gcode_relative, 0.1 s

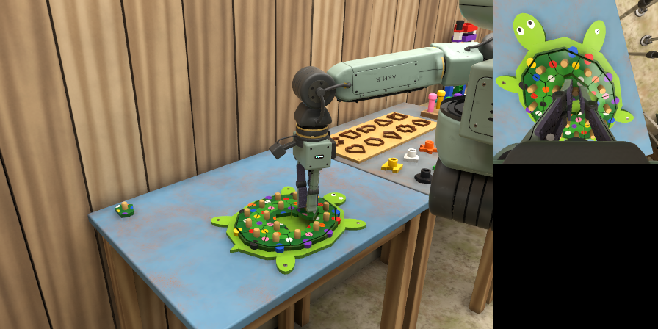R 559 -30 55, 0 0 -100, -90 44 0, 11. Base. Camera 28 551 497, 72 -56 -41, -63 -78 -3

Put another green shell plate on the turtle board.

G91 G1 X0.4 Y-0.7 Z-1.2 A0.0 B0.0 C0.0 S7.6
